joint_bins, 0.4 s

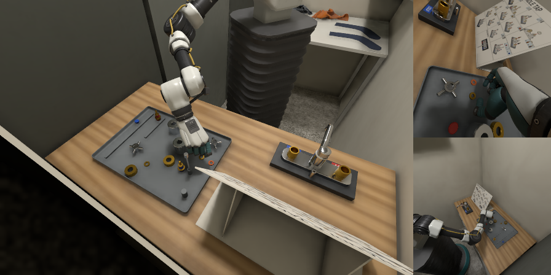R joints -3 57 84 71 -48 -24, 422 -539 50, 2 -2 -100, 97 22 1, 19, tips 17 23 106, 17 71 108, 6 43 74, -10 40 66, -21 39 59. Torso joints 448. Base. Camera 808 -639 589, -61 20 -76, 36 93 -4

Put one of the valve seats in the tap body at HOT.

132 121 122 123 126 129 50 128 128 128 128 128 128 128 128 128 128 128 128 128 128 128 128 128 128 128
